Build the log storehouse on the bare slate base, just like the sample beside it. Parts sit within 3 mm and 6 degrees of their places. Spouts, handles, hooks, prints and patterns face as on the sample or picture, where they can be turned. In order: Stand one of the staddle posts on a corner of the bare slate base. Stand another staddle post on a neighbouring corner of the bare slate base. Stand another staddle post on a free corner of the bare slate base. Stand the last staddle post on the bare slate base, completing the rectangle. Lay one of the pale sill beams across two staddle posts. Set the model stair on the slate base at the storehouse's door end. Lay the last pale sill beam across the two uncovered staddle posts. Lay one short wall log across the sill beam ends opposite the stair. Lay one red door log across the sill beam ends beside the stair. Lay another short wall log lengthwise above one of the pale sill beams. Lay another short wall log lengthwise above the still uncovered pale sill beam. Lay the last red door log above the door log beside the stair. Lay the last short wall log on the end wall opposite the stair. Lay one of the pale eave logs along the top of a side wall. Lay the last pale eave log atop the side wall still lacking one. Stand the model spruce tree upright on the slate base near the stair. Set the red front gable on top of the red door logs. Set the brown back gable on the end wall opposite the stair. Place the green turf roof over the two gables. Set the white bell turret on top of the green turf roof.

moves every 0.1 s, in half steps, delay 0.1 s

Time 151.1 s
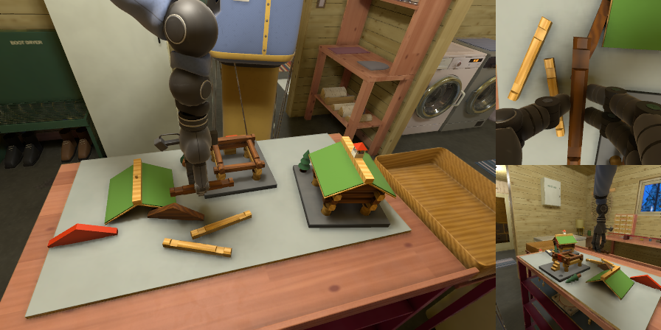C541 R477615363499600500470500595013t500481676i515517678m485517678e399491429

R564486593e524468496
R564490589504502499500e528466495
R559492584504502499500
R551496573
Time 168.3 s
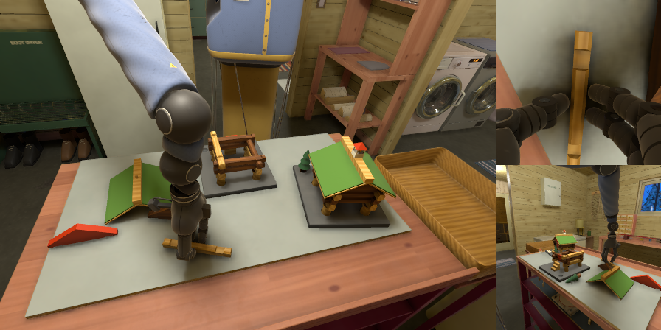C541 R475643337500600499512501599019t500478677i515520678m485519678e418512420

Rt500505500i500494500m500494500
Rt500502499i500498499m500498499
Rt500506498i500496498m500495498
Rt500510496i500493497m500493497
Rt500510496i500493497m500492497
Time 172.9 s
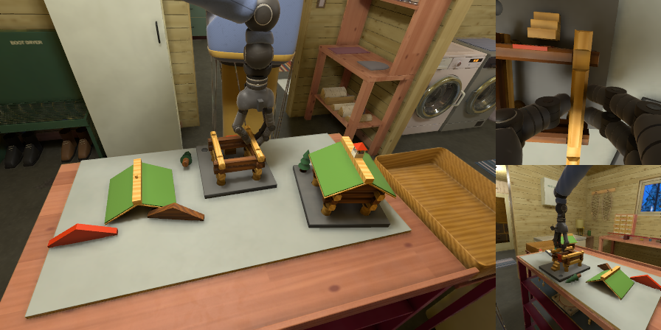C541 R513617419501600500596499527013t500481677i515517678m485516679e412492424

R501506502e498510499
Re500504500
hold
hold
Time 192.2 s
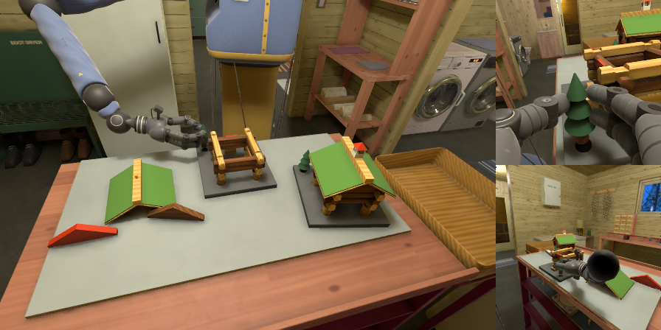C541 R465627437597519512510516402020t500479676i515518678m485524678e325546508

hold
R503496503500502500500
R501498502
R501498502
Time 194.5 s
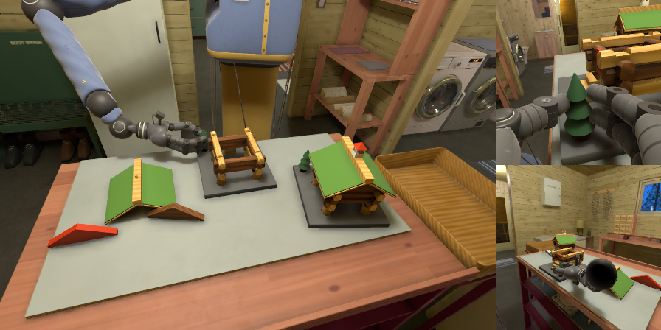C541 R465633437598518511509514401020t500479676i515518678m485524678e326549508

hold
Rt500505498i500495498
Rt500502500i500498500m500499500
Rt500499500i500501500m500501500
Rt500498500i500502500m500503500
Rt500497500i500504500m500504500
Rt500496500i500505500m500505500
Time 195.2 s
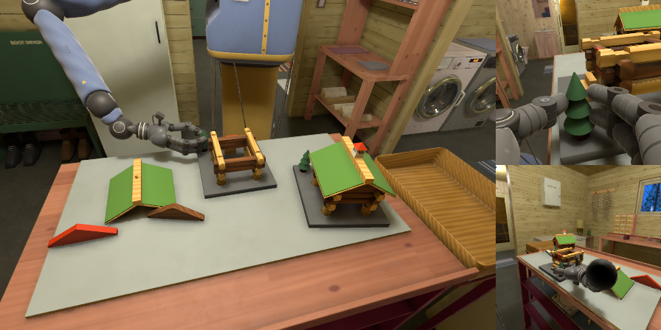C541 R465633437598518511509514401023t500477677i515520678m485525678e326549507

Rt500491500i500511500m500508500
Rm500504500
hold
hold
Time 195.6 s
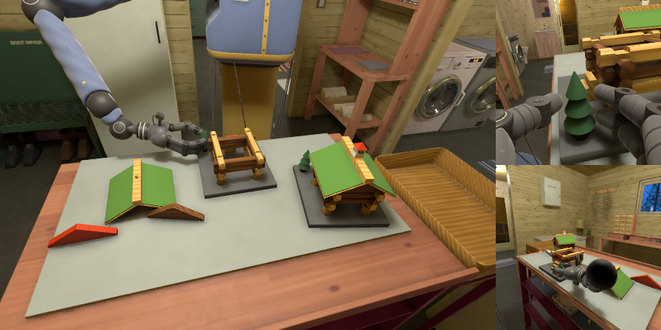C541 R465633437598518511509514401040t500469677i515529678m485532678e326549507

hold
R499496502
R496494501
R485490500
R475486500
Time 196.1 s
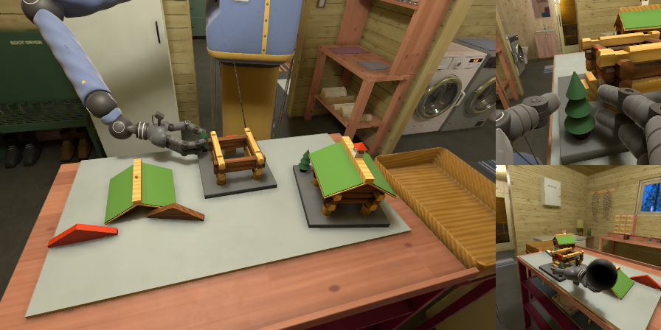C541 R465633437598518511508513401043t500467677i515531678m485532678e326549508

R466482497
R464476497e491476512
R468462498
R475446500
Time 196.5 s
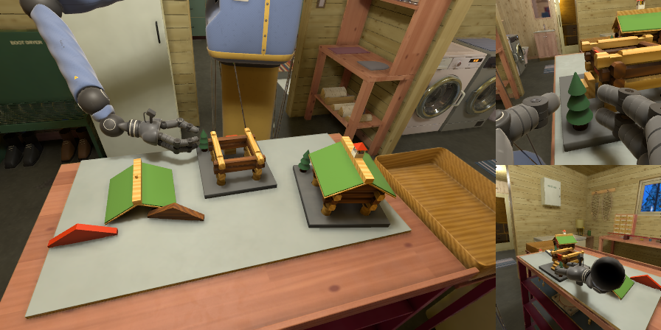C541 R459630436598518511508513401043t500467677i515531678m485532678e324545511

R485432500
R491428496t500505500i500496500m500496500
R485448478501498502500i500495500m500495500
R471470451500498506500
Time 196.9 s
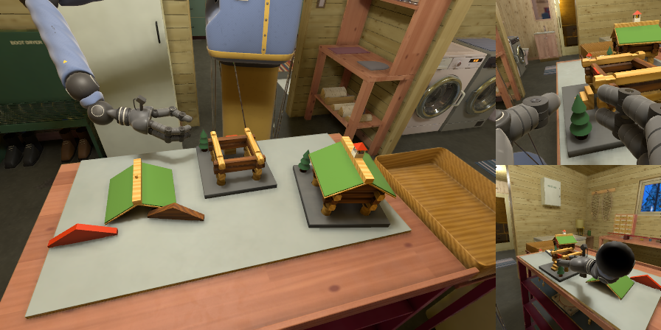C541 R454617435598519511508513401041t500468677i515531678m485531678e321538516

R463486428498496514500t500504499e510480453
R459490419496494524500t500501500m500499500
R459490419495492534500
R460494423494490538500t500499500
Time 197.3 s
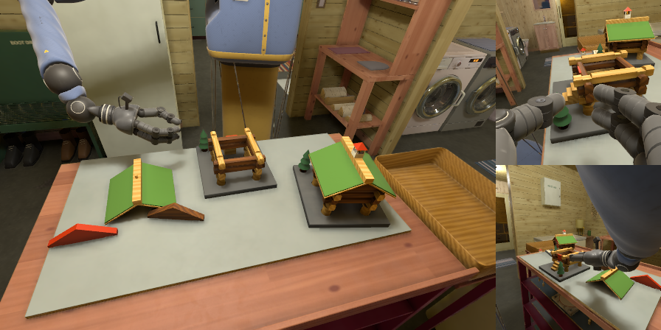C541 R446613422595528513509513401032t500473676i515527678m485527678e322534509

R462496424494490540500
R462498426494490540500
R462498426492492539500e536448416
R462500426491492541500
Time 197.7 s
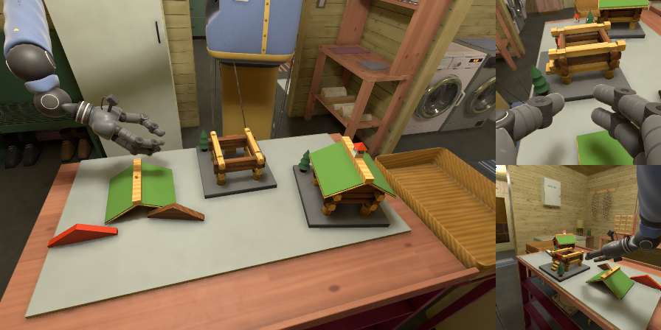C541 R438613407586549516512512401032t500472677i515527678m485527678e328526493

R462498424489490541500
R463500426489490541500
R463502426489490541500
R463504426489490541500e559452418
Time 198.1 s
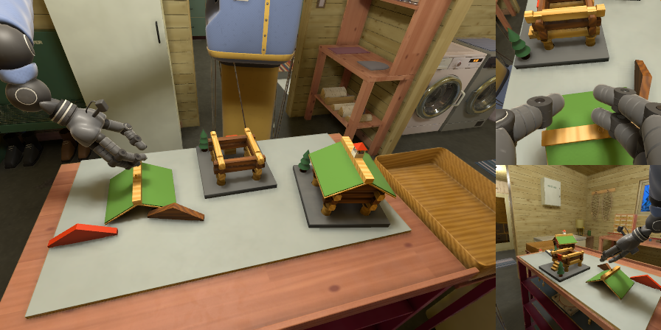C541 R428614389566573516515509401032t500472676i515527678m485527678e337516478

R463504426489492541500e561452423
R463504426487492540500e564458428
R463506426487490540500e564462430
R463510428485490540500e567468433
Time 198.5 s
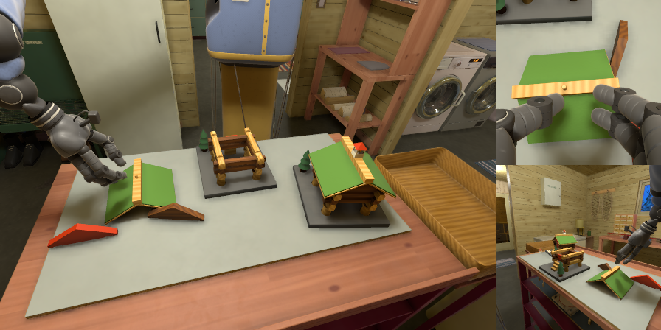C541 R419615372543589513519506402032t500472676i515527678m485527678e348506463

R463510426485492540500e563474440
R465514429484492537500e565482443
R465518429485492535500
R465520429486492531500
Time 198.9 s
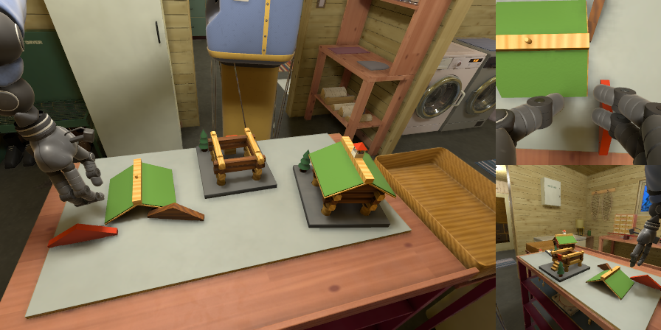C541 R410618356518598506524502403032t500472676i515527678m485527678e361500451

R468526440490494524500
R477530455494498515500
R488530476496500507500
R495526495
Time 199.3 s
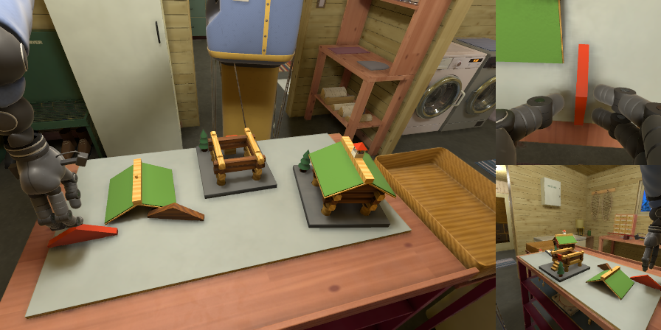C541 R404622344503600500527500404032t500472676i515527678m485527678e371501443

R499514504
R503504505
hold
hold
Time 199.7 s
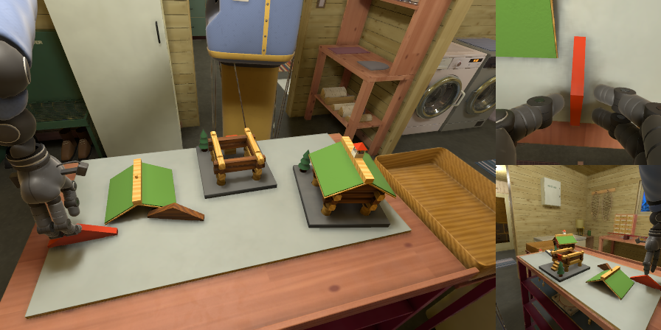C541 R402627341501600499527499404032t500472676i515527678m485527678e372503442

R503510503499498502500
R501522502e516516488
R501532502e518518486
R501532502500498500500t500504500i500496500m500496500e513524489
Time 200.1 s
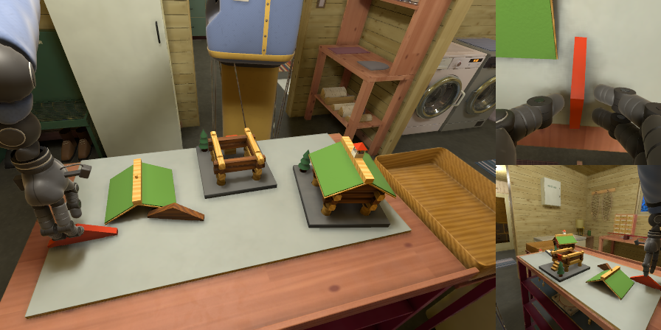C541 R402630342500600499528499404032t500472676i515527678m485527678e373504441

R503528503t500505500i500495500
R503520503t500505500i500495500m500495500
R503512503t500505500i500495500m500495500
R501506502t500505500i500495500m500495500
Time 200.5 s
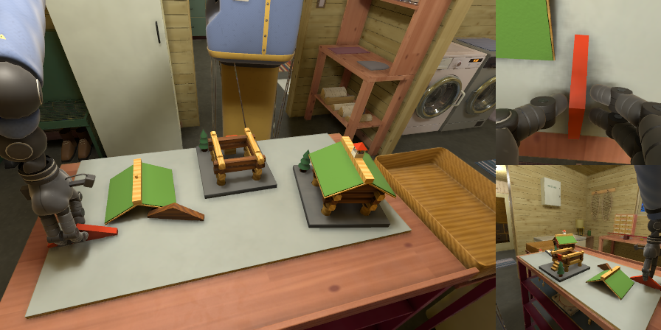C541 R402637342500600499529499404024t500476676i515522678m485523678e374507440

Rt500505500i500495500m500495500
Rt500505500i500495500m500495500
Rt500499500i500500499m500499500
Rt500504498i500497498m500498499
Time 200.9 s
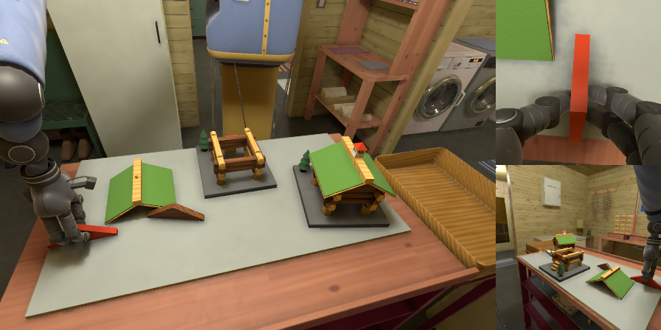C541 R402638342500600499529499404015t500481677i515518679m485518678e374508440

Rt500508497i500494498m500495498
Rt500511496i500492498m500493498
Rm500493497
Ri500492497
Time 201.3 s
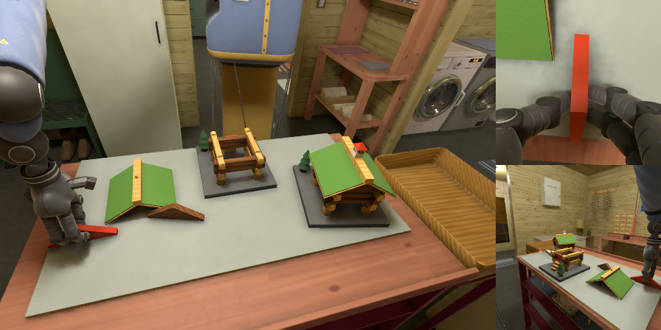C541 R402638342500600499529499404014t500481676i515518678m485518678e374508440

hold
R501494504
hold
hold
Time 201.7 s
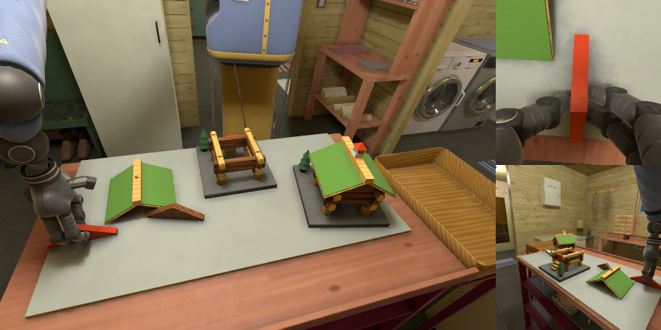C541 R402638342500600499529499404013t500482676i515517678m485518678e374508440

hold
R504478501
R503458503
R503438503
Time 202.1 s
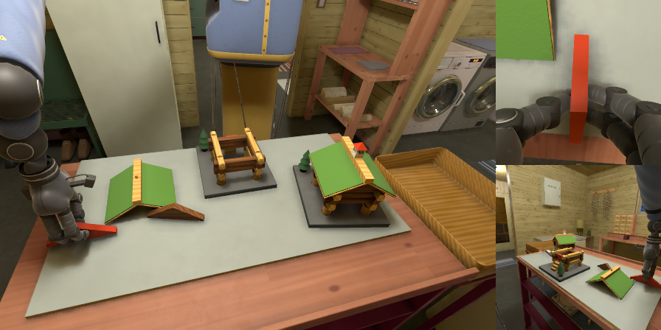C541 R402635342500600499529499404013t500482676i515517678m485518678e374507440

R508428510e499464504
R525420523
R543422540
R560434555
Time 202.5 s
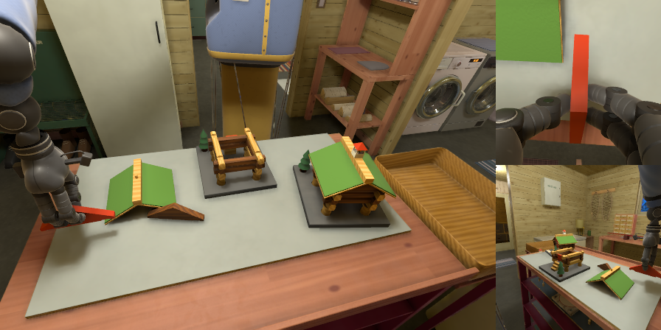C541 R404623344500600499529499404013t500482676i515517678m485518678e371499443

R570442564
R579454570502502501500e488478513
R579462570e494482509
R582468573e496482507
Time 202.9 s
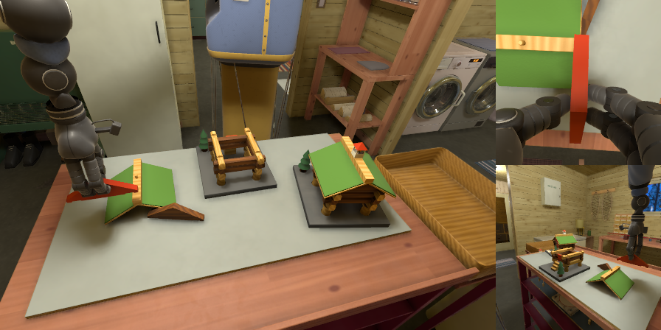C541 R418611356500600498528498404013t500482676i515517678m485518678e366492448

R582472573e502462507
R582476575502502499500e508462502
R584478576e506478500
R582482575e505494497
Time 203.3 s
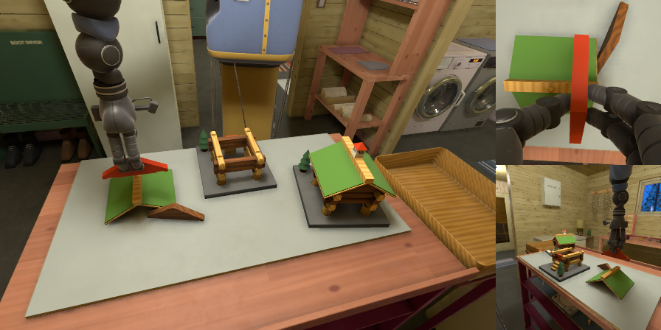C541 R434605372499600498528499404013t500482676i515517678m485518678e366484450

R584482576501500498500e507496496
R582484573e510496492
R584486574502502499500e516496488
R584488576502502499500e521500483
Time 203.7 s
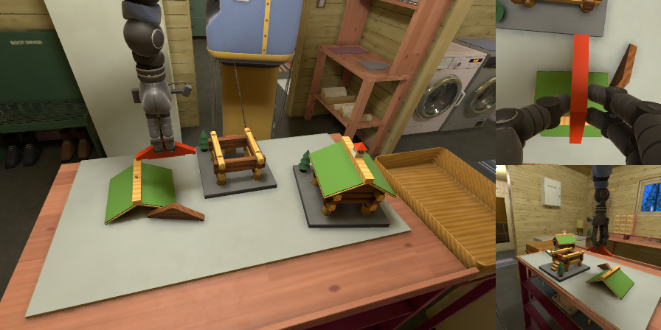C541 R453601389500600498527498404013t500482676i515517678m485518678e368482449

R584492576e523500481
R584492576e528498478
R584494576502502499500e533500476
R582494573e534504474
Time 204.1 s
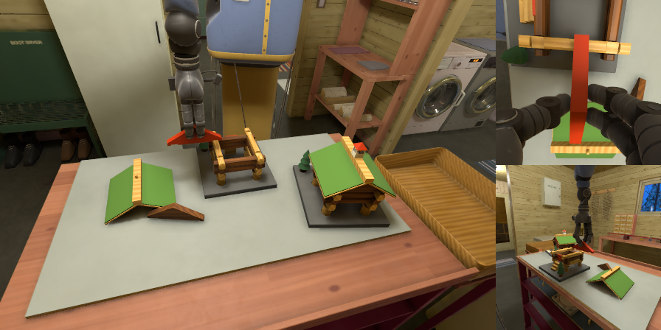C541 R471600405500600498526498403013t500482676i515517678m485518678e374480445

R580496573e541502471
R577500570501500498500e543502472
R570502564e546504473
R560504555
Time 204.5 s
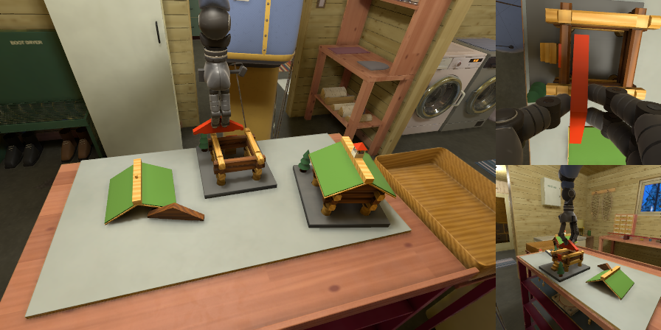C541 R487600420501600498525498403013t500482676i515517678m485518678e384480439

R547508543
R528514526
R513518512
R505512505
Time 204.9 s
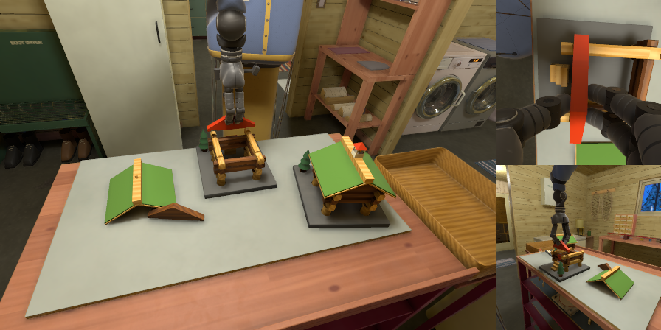C541 R495603428501600499525498403013t500482676i515517678m485518678e392481434

R501502502
hold
hold
R503504503500502500500
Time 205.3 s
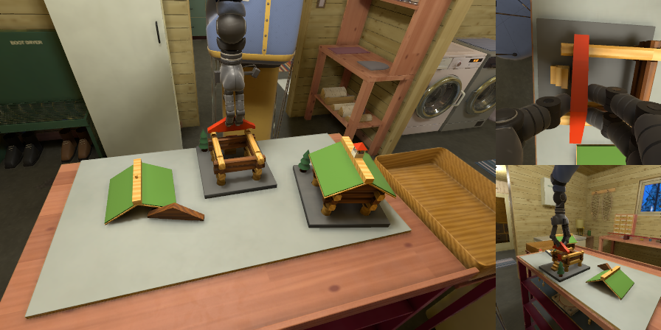C541 R495604428502600499525499403013t500482676i515517678m485518678e392483433

R504512501
R504518501
R501518502
R501516504
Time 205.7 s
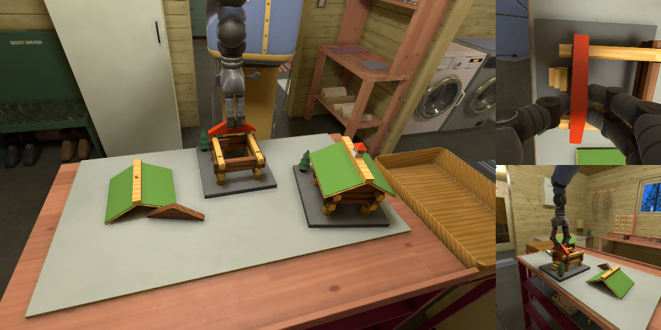C541 R495607428502600499524499403013t500482676i515517678m485518678e393485433

R501512502
R501510502e500504500
R501508502e496504501
hold
